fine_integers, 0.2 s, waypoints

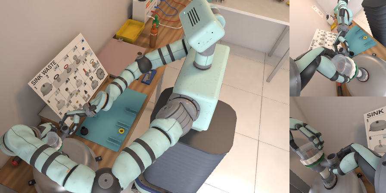R 467 341 1007, 0 91 -42, 100 0 0, 24, tips 13 17 105, 18 52 105, 3 54 105. L 466 421 1063, -1 1 -100, -29 96 1, 69, tips 13 0 104, 20 -82 105, 5 -81 106. Base. Camera 30 681 1839, 19 -61 -77, -93 -37 6
46732,34149,100690,-15237,-15201,-9659,2430,1320,1652,10474,1823,5239,10537,326,5446,10501,46557,42133,106259,4598,-30985,-123,6883,1292,-17,10424,2002,-8220,10541,531,-8101,10567,0,0,0

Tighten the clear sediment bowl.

46680,34180,100696,-15247,-15206,-9669,910,1420,2956,10256,1758,4403,10266,359,5059,10350,46517,42152,106287,10631,-29561,9,7237,1281,344,10416,1999,-8207,10535,529,-8188,10558,-2,7,4
